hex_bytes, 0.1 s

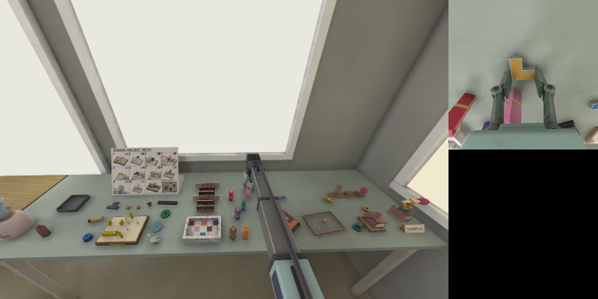R 164 719 709, 0 100 0, 99 0 13, 43. Base. Camera 740, 0 51 86, 100 0 0

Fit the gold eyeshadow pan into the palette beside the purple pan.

7FF8017CE8008008009B2800800800
